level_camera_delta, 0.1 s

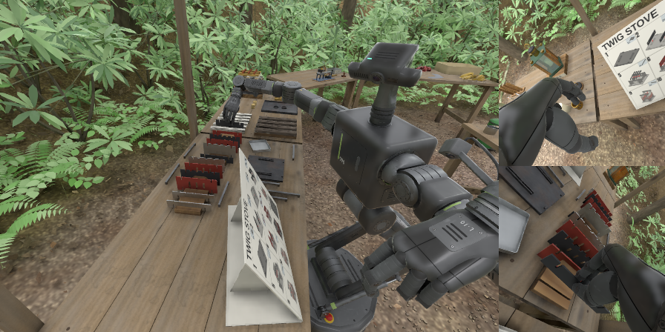R -84 530 1220, -21 98 -2, -16 -5 -99, 0, tips 16 39 124, 22 51 126, 4 50 125, -13 49 121, -28 49 109. L 228 320 183, 0 100 0, 98 0 18, 65, tips 15 -7 124, 24 -87 125, 7 -87 125, -10 -40 66, -21 -39 60. Base. Camera 644, 2 56 83, 100 -4 0

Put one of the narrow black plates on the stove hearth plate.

R505496494500499500500t504534482i496478489m501492496r501496498l500500500 L500500500500500500498t500497500i500502500m500503500r500501499l501500499 B500500500
